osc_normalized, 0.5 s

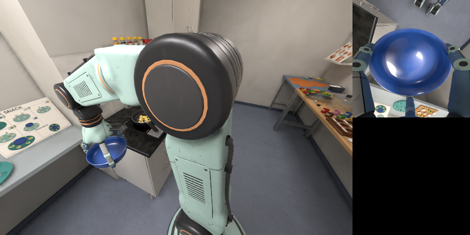R 387 -27 282, 1 0 -100, -1 100 0, 133, tips 0 -80 146, 64 32 147, -64 32 147. Base. Head -65 36. Camera 7 131 669, 35 -74 -58, -90 -43 0

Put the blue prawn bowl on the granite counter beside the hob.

[0.000, 0.000, 0.000, 0.000, 0.000, 0.000, -0.66, 0.000, 0.000, 0.000, 0.000, 0.000, 0.000, 0.000, 0.000, 0.000, 0.014, -0.264, 0.000, 0.000, 0.000]
